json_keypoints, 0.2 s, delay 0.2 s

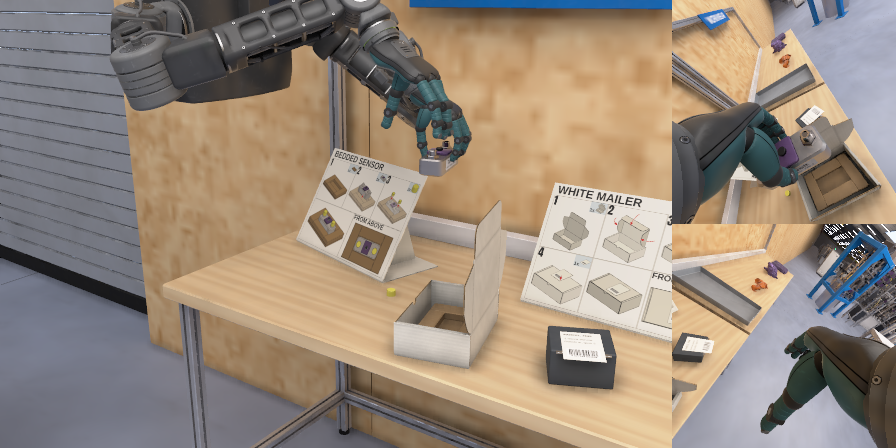R 637 -151 526, 0 0 -100, 100 0 0, 96, tips 15 -12 123, 21 106 124, 4 106 125, -13 107 122. L 497 130 410, -1 0 -100, -96 -28 1, 44, tips 14 -17 124, 21 -76 125, 4 -76 125, -13 -77 121. Base. Camera 1345 -1138 758, -63 71 -31, 75 66 -2
{"right": {"points": [637.5, -150.6, 646.3, 579.5, -150.6, 526.3, 695.5, -150.6, 526.2], "thumb": [14.9, -12.0, 123.1], "index": [21.1, 105.6, 124.2], "middle": [3.9, 106.3, 125.3], "ring": [-12.6, 106.7, 121.6]}, "left": {"points": [497.9, 130.5, 529.6, 466.2, 121.2, 409.8, 528.0, 139.4, 409.4], "thumb": [14.1, -16.6, 124.1], "index": [20.7, -75.9, 125.2], "middle": [4.2, -76.2, 125.0], "ring": [-12.8, -76.5, 121.5]}, "base": [0.0, 0.0, 0.000]}

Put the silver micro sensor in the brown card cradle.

{"right": {"points": [637.6, -150.4, 646.3, 579.6, -150.4, 526.3, 695.6, -150.4, 526.2]}, "left": {"points": [507.8, 135.7, 435.5, 483.1, 128.4, 315.6, 531.0, 142.5, 315.3], "thumb": [14.3, -39.5, 118.9], "index": [20.4, -63.9, 122.6], "middle": [4.3, -68.4, 123.0], "ring": [-12.5, -73.2, 120.8]}, "base": [0.1, 0.0, 0.000]}
